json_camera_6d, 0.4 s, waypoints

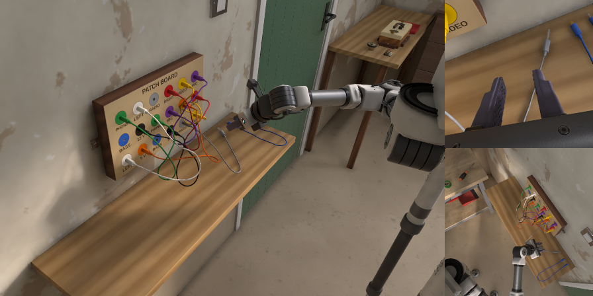R 41 -74 1167, -55 25 80, 69 -41 60, 34. Base. Camera 1608, 5 -79 -61
{"arm": {"position": [0.041, -0.074, 1.167], "rotation": [-0.477, -0.878, -0.047, 0.690, -0.407, 0.599], "gripper": 0.034}, "base": [0.000, 0.000, 0.000]}

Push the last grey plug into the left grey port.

{"arm": {"position": [0.035, -0.065, 1.261], "rotation": [-0.416, -0.909, -0.018, 0.762, -0.360, 0.538], "gripper": 0.034}, "base": [0.000, -0.001, 0.000]}
